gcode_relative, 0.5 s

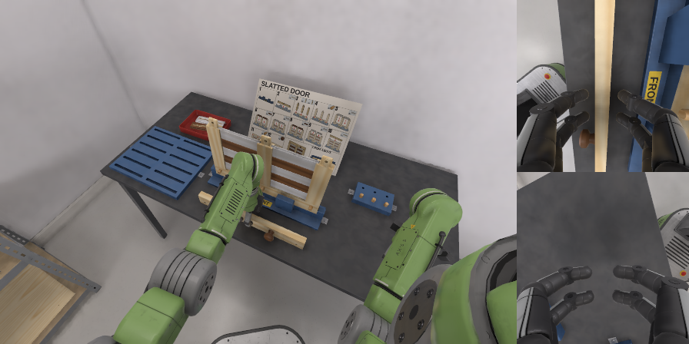R 300 -464 812, -5 -11 -99, -58 82 -6, 25, tips 18 -20 131, 18 20 131, -18 20 130, -18 -20 131. L 515 -43 782, 0 0 -100, 82 -57 0, 40, tips 18 28 146, 18 -28 147, -18 -28 147, -18 28 147. Base. Head -9 52. Camera 107 -13 1532, 61 -9 -78, -15 -99 0

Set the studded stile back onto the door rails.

T1 G91 G1 X0.0 Y0.0 Z0.0 A0.0 B0.0 C0.0 S24.6
T2 G91 G1 X0.2 Y-0.2 Z-11.8 A0.1 B-0.2 C0.0 S39.4
T2 M100 (thumb) 0.0 -1.0 0.0
T2 M100 (index) 0.0 1.9 0.1
T2 M100 (middle) 0.0 1.4 0.0
T2 M100 (ring) 0.0 -2.0 0.0
